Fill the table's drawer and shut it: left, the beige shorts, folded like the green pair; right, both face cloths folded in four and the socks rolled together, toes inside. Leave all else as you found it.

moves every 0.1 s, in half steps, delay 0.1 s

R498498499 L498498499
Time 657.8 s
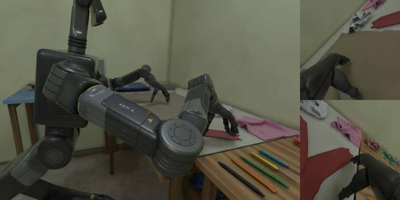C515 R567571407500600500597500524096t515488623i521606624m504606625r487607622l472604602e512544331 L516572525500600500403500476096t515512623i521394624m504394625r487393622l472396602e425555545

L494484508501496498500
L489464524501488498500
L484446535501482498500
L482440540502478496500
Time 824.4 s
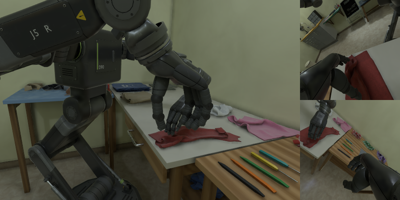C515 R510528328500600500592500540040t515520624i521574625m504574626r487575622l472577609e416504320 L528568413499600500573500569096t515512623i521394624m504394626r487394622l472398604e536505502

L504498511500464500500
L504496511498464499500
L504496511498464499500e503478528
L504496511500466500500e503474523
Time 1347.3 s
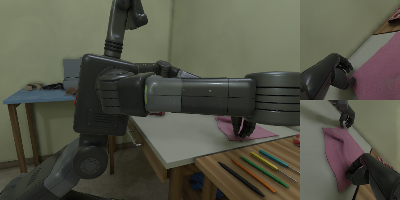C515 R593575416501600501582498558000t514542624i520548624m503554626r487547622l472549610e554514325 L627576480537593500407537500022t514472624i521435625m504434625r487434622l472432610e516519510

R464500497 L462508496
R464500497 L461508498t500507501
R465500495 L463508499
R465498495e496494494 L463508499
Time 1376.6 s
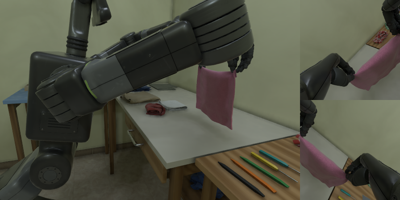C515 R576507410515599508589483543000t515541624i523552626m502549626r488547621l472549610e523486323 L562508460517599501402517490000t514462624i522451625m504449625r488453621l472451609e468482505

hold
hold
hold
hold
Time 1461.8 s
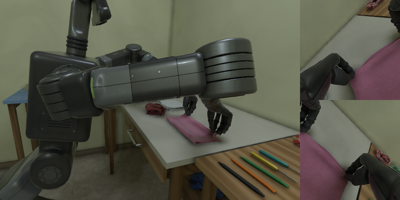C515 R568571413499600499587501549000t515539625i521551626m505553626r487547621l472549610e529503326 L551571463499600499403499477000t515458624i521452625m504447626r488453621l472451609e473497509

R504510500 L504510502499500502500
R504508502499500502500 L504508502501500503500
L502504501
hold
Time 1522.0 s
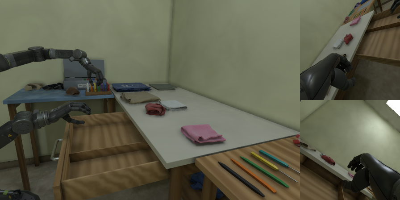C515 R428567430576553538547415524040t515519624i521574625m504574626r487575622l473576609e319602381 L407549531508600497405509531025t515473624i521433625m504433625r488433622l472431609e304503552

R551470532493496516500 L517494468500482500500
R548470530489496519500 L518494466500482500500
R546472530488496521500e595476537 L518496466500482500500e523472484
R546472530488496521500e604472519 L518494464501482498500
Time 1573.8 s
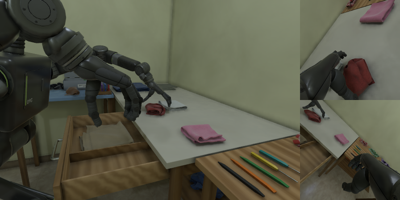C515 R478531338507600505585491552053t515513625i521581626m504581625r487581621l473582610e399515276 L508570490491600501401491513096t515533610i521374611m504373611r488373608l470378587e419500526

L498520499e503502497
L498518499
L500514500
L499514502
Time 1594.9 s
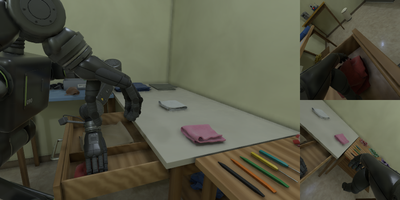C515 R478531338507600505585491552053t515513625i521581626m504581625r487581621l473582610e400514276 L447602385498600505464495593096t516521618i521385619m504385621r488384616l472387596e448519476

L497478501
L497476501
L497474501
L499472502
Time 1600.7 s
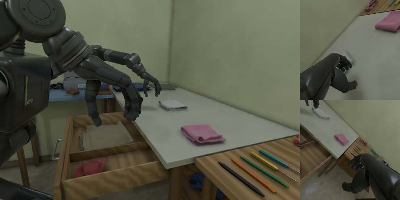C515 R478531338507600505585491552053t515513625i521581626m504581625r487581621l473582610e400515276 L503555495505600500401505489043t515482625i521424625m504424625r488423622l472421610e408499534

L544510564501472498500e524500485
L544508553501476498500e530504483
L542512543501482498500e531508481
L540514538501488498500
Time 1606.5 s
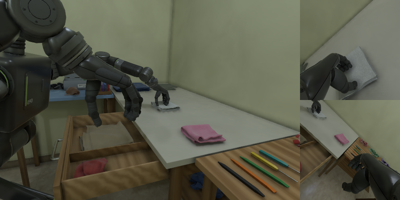C515 R478531338507600505585491552053t515513625i521581626m504581625r487581621l473582610e400515276 L519574512503600501408503462044t515483624i521424625m504424625r488423622l472421610e421509527

L460500486
L458500485
L456500485
L456500485t500500499
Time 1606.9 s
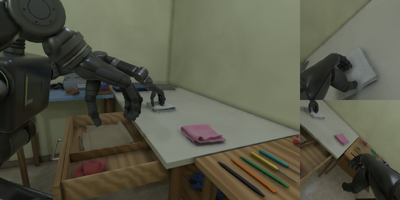C515 R478531338507600505585491552053t515513625i521581626m504581625r487581621l473582610e400515276 L511574510503600501408503462044t515483625i521424625m504424625r488423622l472421610e416508531

L458500485
L458500485
L458500485m501500501
L458500485
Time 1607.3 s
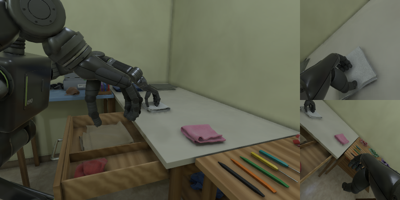C515 R478531338507600505585491552053t515513625i521581626m504581625r487581621l473582610e400515276 L502575506503600501408503461043t515482624i521424625m504424625r488423622l472421610e411509535

L458500485
L460500486i501500501
L464500488
L469500490t500501500m500500499
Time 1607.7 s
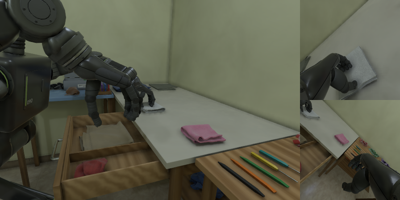C515 R478531338507600505585491552053t515513625i521581626m504581625r487581621l473582610e400515276 L494575503503600501408504462044t515482624i521424625m505424626r488423622l472421610e406509538

L475500493i500501500
L481500494m499500499
L488500497t500501501
Li499501499
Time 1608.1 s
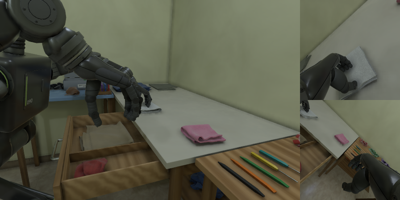C515 R478531338507600505585491552053t515513625i521581626m504581625r487581621l473582610e400515276 L489575501503600501408503462044t515482624i522424626m504423625r488423622l472421610e403510539

Lm500501500
hold
L497498501t501501500
L497492501
L498484499
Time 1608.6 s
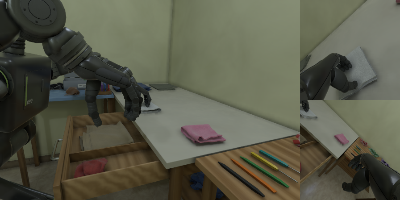C515 R478531338507600505585491552053t515513625i521581626m504581625r487581621l473582610e400515276 L489574501503600501408503462044t515483625i521424625m504424625r488423622l472421610e403510539

L500480500
L502478501499500502500t500499499
L505478502498500504500
L507480503498500505500i500499500
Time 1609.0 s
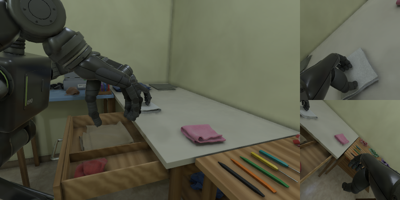C515 R478531338507600505585491552053t515513625i521581626m504581625r487581621l473582610e400515276 L489571501502600501408502462044t516483624i521424625m504424625r488423622l472421610e403509539

L511484505497500507500
L515486505497500507500
L522486505497500507500
L525486507497500507500
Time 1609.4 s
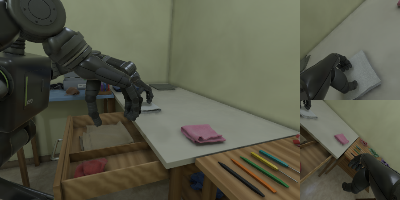C515 R478531338507600505585491552053t515513625i521581626m504581625r487581621l473582610e400515276 L492568502497600499408496462044t516482624i521424625m504424625r488423622l472421610e405507538

L530486507496500509500
L533488509498502510500
L537492510499500508500e530490478
L540494509497500507500e533494475
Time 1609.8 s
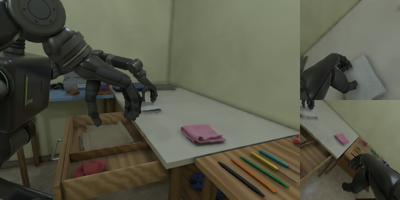C515 R478531338507600505585491552053t515513625i521581626m504581625r487581621l473582610e400515276 L498566504490599496408489462044t516482624i521424625m504424625r488423622l472421610e410506535

L532494508498500505500e527496479
L514496504
hold
hold
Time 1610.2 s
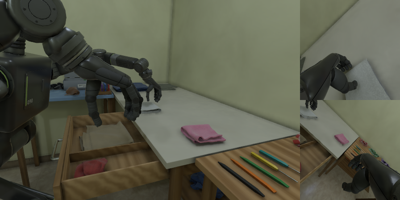C515 R478531338507600505585491552053t515513625i521581626m504581625r487581621l473582610e400515276 L504565505486599495409485462044t516482624i521424625m504424625r488423622l472421610e416505531

L499498502
L507504508499500502500
L514512513498500504500
L515516516496498505500
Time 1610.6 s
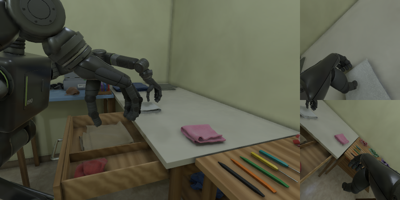C515 R478531338507600505585491552053t515513625i521581626m504581625r487581621l473582610e400515276 L505566506485599495409485462044t516482624i521424625m504424625r488423622l472421610e416505530

L513516515496498505500
L510514511498498505500
L506514507498500505500
L501514503498500504500
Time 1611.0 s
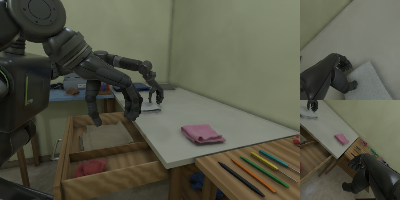C515 R478531338507600505585491552053t515513625i521581626m504581625r487581621l473582610e400515276 L507570508481598492410480462044t516482624i521424625m504424625r488423622l472421610e419507528

L499512502
L499514502
L497514501
L497514501
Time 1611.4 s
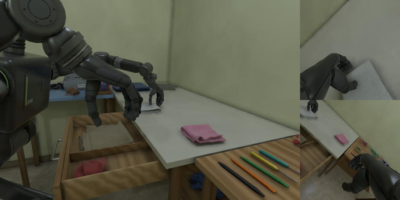C515 R478531338507600505585491552053t515513625i521581626m504581625r487581621l473582610e400515276 L508573508480598491410479462044t516482624i521424625m504424625r488423622l472421610e420509528

L497510501
L499506502
hold
L498498499
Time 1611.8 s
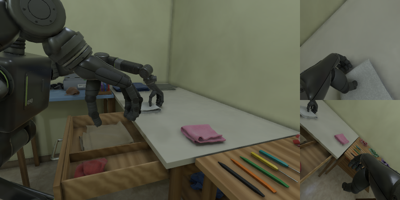C515 R478531338507600505585491552053t515513625i521581626m504581625r487581621l473582610e400515276 L508575508480598492410479462044t516482624i521424625m504424625r488423622l472421610e420510528

L498498499
hold
Lt499500501
hold
L497502501
hold
L497502501
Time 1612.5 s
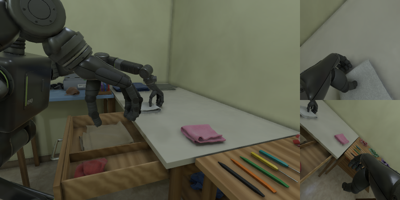C515 R478531338507600505585491552053t515513625i521581626m504581625r487581621l473582610e400515276 L508576508480598491410479462043t515482625i521424625m504424625r488423622l472421610e420510528

L497502501
hold
L497502501
hold
L497502501t500501499
L497504501
hold
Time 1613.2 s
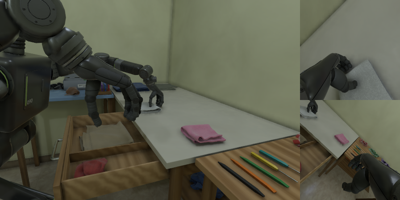C515 R478531338507600505585491552053t515513625i521581626m504581625r487581621l473582610e400515276 L508576508481598491410479462043t515482624i521424625m504424625r488423622l472421610e420511528

hold
Li501500501
hold
Lt500501501
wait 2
Lt500495500i500506500m500504500r500505500l500504500
hold
Lt500494500i500506500m500504501r500505500
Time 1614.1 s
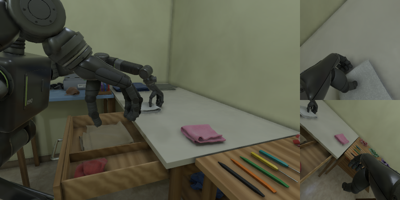C515 R478531338507600505585491552053t515513625i521581626m504581625r487581621l473582610e400515276 L508576508481598491410479462040t515482625i521428626m504426625r488426622l472423610e420511528

Lt500495500i500506500m500504501r500505500l500504500
Lt500494500i500506500m500505500r500505500l500504500
Lt500494500i500506500m500506500r500505500l500504500
Lt500493500i500506500m500506500r500505500l500504500
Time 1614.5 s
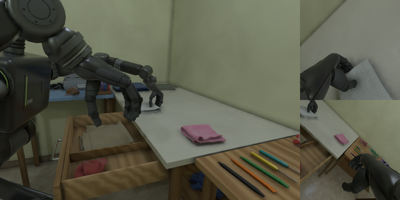C515 R478531338507600505585491552053t515513625i521581626m504581625r487581621l473582610e400515276 L507577508480598491410479462030t515479625i521435626m504432626r488432622l472428610e420511528

L499502502t500492500i500506500m500505500r500505500l500505500
L499502502500500500500t500496499i500506499m500506499r500505500l500506500
L497504501498500504500i500507500m500506500r500505500l500506500
L496504500498500505500i500506500m500505500r500505500l500506500
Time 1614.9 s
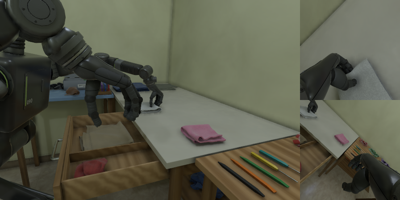C515 R478531338507600505585491552053t515513625i521581626m504581625r487581621l473582610e400515276 L508577508480598491410478462021t515477625i521442625m504439625r488439622l472434610e421511528

L494502499498500505500i500506500m500505500r500505500l500506500
L492502499498500505500i500508499m500506500r500505500l501506500
L492504499498500505500i500508498m500506500r500505500l501506500
L492504499498500505500m500506499r500505500l500506500
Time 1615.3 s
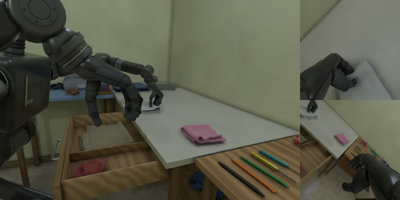C515 R478531338507600505585491552053t515513625i521581626m504581625r487581621l473582610e400515276 L507577508476596489411474462016t515477625i522448626m504445626r488445622l472442610e421511527

L492502499499500506500m500507499r500506500l500506499
L492502499499500506500t501493499i499502499m500501499r500506500l500506499
L492502499498500505500t502480496i498507497m500503498
L492502499498500505500t503468491i498513494m501506496
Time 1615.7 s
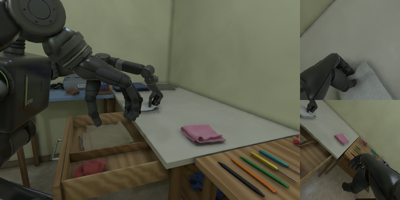C515 R478531338507600505585491552053t515513625i521581626m504581625r487581621l473582610e400515276 L506577507472595488412469463011t514478625i521454624m504450625r488451622l472450609e422511526

L492504499498500505500t505462486i498516492m501509496
L494504499498500505500m501508496
Lt505464486m500508496
Lt505464486m500509496
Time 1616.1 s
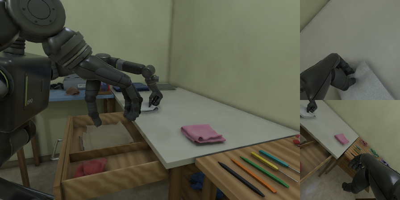C515 R478531338507600505585491552053t515513625i521581626m504581625r487581621l473582610e400515276 L505577507468594486414466463006t514473624i521453624m505451625r488452622l472451609e423512526

hold
Lt505463485m502510495
L497504501
Lm501510495
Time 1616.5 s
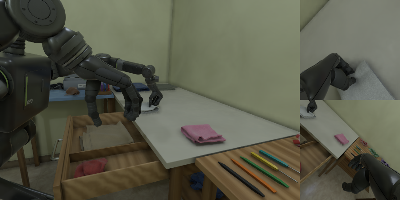C515 R478531338507600505585491552053t515513625i521581626m504581625r487581621l473582610e400515276 L505577507468594486414465463005t514472625i521453625m505451625r488453622l472451609e423512526

hold
hold
hold
L496492500
L494486499501500498500
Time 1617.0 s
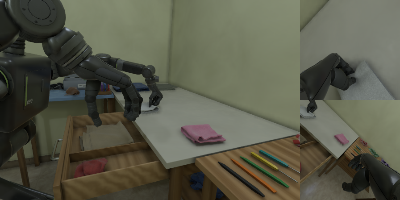C515 R478531338507600505585491552053t515513625i521581626m504581625r487581621l473582610e400515276 L505577507468594486414465463005t514472625i521453625m504452625r488453622l472451609e423512526

L490482498
L488476497501502498500
L488470497501502498500
L486466496
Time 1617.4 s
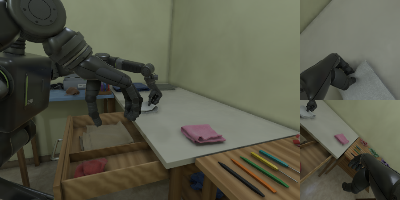C515 R478531338507600505585491552053t515513625i521581626m504581625r487581621l473582610e400515276 L503574506469594487413466463005t514472625i521452625m504452626r488453622l472451609e421510527

L483464494502500496500
L479460493503500493500
L474454490503500493500
L468448488503500493500
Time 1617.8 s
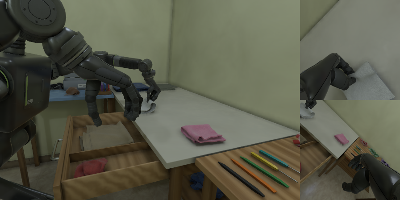C515 R478531338507600505585491552053t515513625i521581626m504581625r487581621l473582610e400515276 L501567505472595488412470463005t515472625i521452625m504452626r488453622l472451609e418507529

L466448489503502493500e468472516
L464450488503502493500
L465452486501500492500
L467456485501500494500
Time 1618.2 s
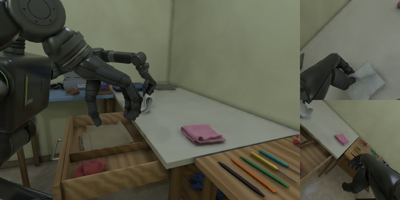C515 R478531338507600505585491552053t515513625i521581626m504581625r487581621l473582610e400515276 L494557503477597491410476463005t515471625i521452625m504451626r488453622l472451609e411502533

L472460485502502495500m501511494
L475464482502502495500
L477466478503502493500
L478466475503502493500m503510495
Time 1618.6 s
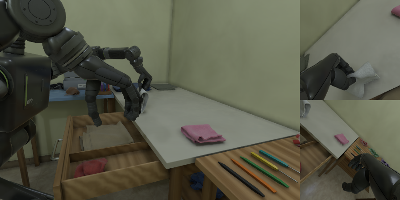C515 R478531338507600505585491552053t515513625i521581626m504581625r487581621l473582610e400515276 L488549499482598493409481463004t515471625i521452625m502452625r488453622l472451609e407500535

L479470473502500495500
L482472472502500495500
L484474468502502495500
L485478469502502495500
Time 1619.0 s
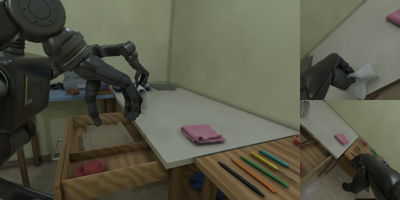C515 R478531338507600505585491552053t515513625i521581626m504581625r487581621l473582610e400515276 L485543494487599495408486463004t515471624i521452625m502452626r488453622l472451609e405498535

L489486480
L494494493
hold
hold
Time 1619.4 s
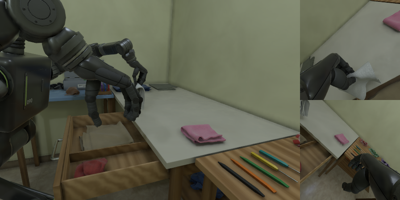C515 R478531338507600505585491552053t515513625i521581626m504581625r487581621l473582610e400515276 L483540489490599497407489464004t515471624i521451625m502452626r488453622l472451609e405496535

hold
hold
hold
hold
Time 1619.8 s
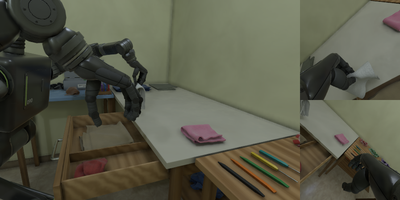C515 R478531338507600505585491552053t515513625i521581626m504581625r487581621l473582610e400515276 L483540490489599496407489464004t515471624i521452625m502452626r488453622l472451609e405496535

hold
hold
hold
hold
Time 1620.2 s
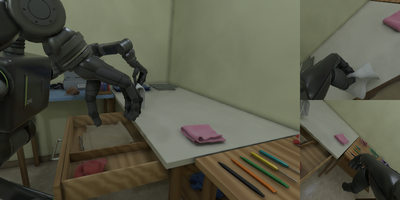C515 R478531338507600505585491552053t515513625i521581626m504581625r487581621l473582610e400515276 L483540490489599496407489464004t515471624i521452625m502452626r488453622l472451609e405496535

hold
hold
hold
hold
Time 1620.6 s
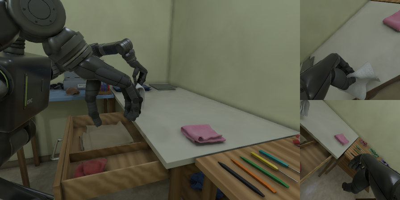C515 R478531338507600505585491552053t515513625i521581626m504581625r487581621l473582610e400515276 L483540490489599496407489464004t515471624i521452625m502452626r488453622l472451609e405496535

hold
hold
hold
hold
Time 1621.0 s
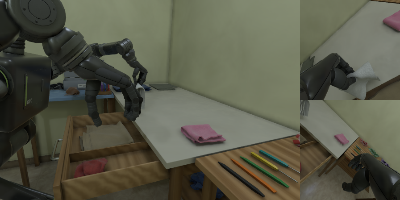C515 R478531338507600505585491552053t515513625i521581626m504581625r487581621l473582610e400515276 L483540490489599496407489464004t515471624i521452625m502452626r488453622l472451609e405496535

hold
hold
hold
hold
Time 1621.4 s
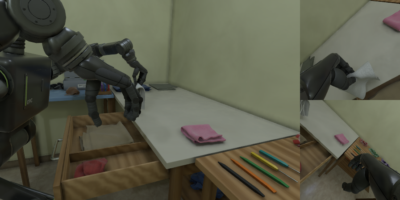C515 R478531338507600505585491552053t515513625i521581626m504581625r487581621l473582610e400515276 L483540490489599496407489464004t515471624i521452625m502452626r488453622l472451609e405496535

hold
hold
hold
hold
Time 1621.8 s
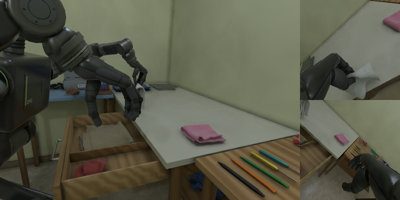C515 R478531338507600505585491552053t515513625i521581626m504581625r487581621l473582610e400515276 L483540490489599496407489464004t515471624i521452625m502452626r488453622l472451609e405496535

hold
hold
hold
hold
hold
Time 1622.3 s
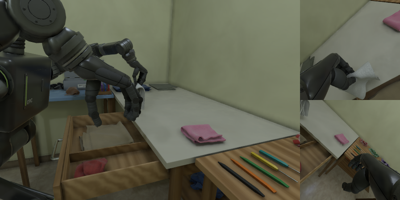C515 R478531338507600505585491552053t515513625i521581626m504581625r487581621l473582610e400515276 L483540490489599496407489464004t515471624i521452625m502452626r488453622l472451609e405496535

hold
hold
L487498470499500497500e506488492
L480498438e517480481
L475500420501502498500e527478475
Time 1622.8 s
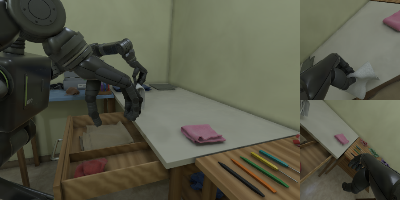C515 R478531338507600505585491552053t515513625i521581626m504581625r487581621l473582610e400515276 L483540488490599496407489464004t515471624i521451625m502452626r488453622l472451609e406495534

L476500421501502498500e529482474
L477500424501502498500e532480468
L478502427501502498500e535484466
L481504430e534482465
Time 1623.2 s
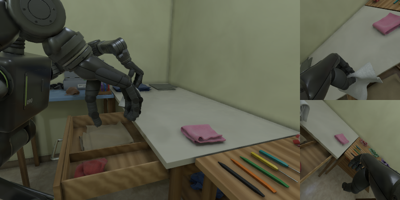C515 R478531338507600505585491552053t515513625i521581626m504581625r487581621l473582610e400515276 L478541471491600497407491465004t515471624i521451625m502452626r488453622l472451609e412491528

L482504428499502497500e534484463
L484504429e535482457
L486504430499502497500e537484453
L488506431e536484450
